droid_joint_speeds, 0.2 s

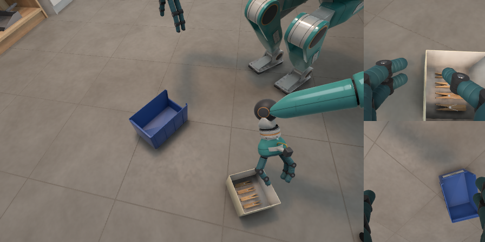R joints 88 72 -40 113 75 -96 -33, 560 -238 400, 0 0 -100, 0 100 0, 126, tips 0 -75 146, 12 74 147, -12 74 147. L joints 76 54 -69 76 -164 84 45, 573 423 146, 24 70 -67, 94 -33 -1, 45, tips 0 32 145, 12 -30 146, -12 -30 146. Torso joints 15. Camera 896 418 763, -25 -50 -83, -84 53 -6

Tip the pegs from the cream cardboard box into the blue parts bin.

[0.00, 0.00, 0.00, 0.00, 0.00, 0.00, 0.00, 0.00, 0.000, 0.000, 0.000, 0.000, 0.000, 0.000, 0.000, 0.000, 0.000, 0.03, 0.01, -0.08, -0.02, 0.03, -0.03, 0.04, 0.64, 0.000, 0.000, 0.000, 0.000, 0.000, 0.000, 0.000, 0.000, 0.000, -0.003]
